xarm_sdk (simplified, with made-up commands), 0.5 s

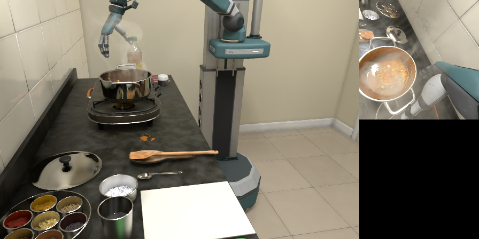R 402 -585 1126, -16 29 -95, 46 -83 -33, 96, tips 15 -12 123, 21 106 124, 4 106 126. Base. Camera 1623 -471 1343, -91 11 -41, 11 99 0
arm.set_servo_cartesian([401.8, -584.9, 1126.0, -160.9, 0.0, 28.8])
arm.set_gripper_position(850)
arm.move_thumb(15.4, -12.5, 122.9)
arm.move_index(21.4, 105.8, 123.9)
arm.move_middle(3.7, 106.1, 125.5)
base.move(0.0, 0.0, 0.0)

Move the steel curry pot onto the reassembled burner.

arm.set_servo_cartesian([401.0, -585.2, 1126.1, -160.9, 0.0, 28.8])
arm.move_thumb(15.5, -12.1, 123.1)
arm.move_index(21.5, 105.7, 123.9)
arm.move_middle(3.7, 106.3, 125.5)
base.move(131.7, -2.1, -1.7)
